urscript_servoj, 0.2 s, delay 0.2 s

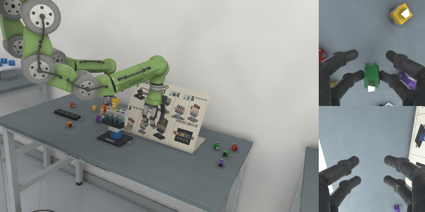R joints 12 -5 58 56 127 139 92, 515 -285 929, 0 0 -100, 92 39 0, 38, tips 19 -27 146, 18 27 147, -18 27 146, -18 -27 147. L joints 0 6 49 30 32 -102 95, 561 195 811, 1 -1 -100, -46 -89 1, 42, tips 18 29 146, 18 -29 146, -18 -18 144, -18 18 144. Torso joints 774. Base. Camera -215 -1173 1442, 61 71 -35, 78 -62 9
servoj([0.2016, -0.0951, 1.0065, 0.9845, 2.2173, 2.4242, 1.6107]) # right
rq_move(178) # right
set_thumb([0.019, -0.027, 0.146]) # right
set_index([0.018, 0.027, 0.147]) # right
set_middle([-0.018, 0.027, 0.146]) # right
set_ring([-0.018, -0.027, 0.147]) # right
servoj([-0.0005, 0.1016, 0.8558, 0.5301, 0.5644, -1.7843, 1.6508]) # left
rq_move(170) # left
set_thumb([0.018, 0.029, 0.146]) # left
set_index([0.018, -0.029, 0.146]) # left
set_middle([-0.018, -0.018, 0.144]) # left
set_ring([-0.018, 0.018, 0.144]) # left
set_torso([0.774])
set_base([0.000, 0.000, 0.0000])

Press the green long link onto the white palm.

servoj([0.2016, -0.0941, 1.0056, 0.9839, 2.2177, 2.4235, 1.6111]) # right
rq_move(179) # right
servoj([-0.0508, 0.0044, 1.0335, 0.6214, 0.6905, -2.0408, 1.1945]) # left
rq_move(169) # left
set_middle([-0.018, 0.001, 0.136]) # left
set_ring([-0.018, -0.001, 0.136]) # left
set_base([0.000, 0.000, 0.0002])
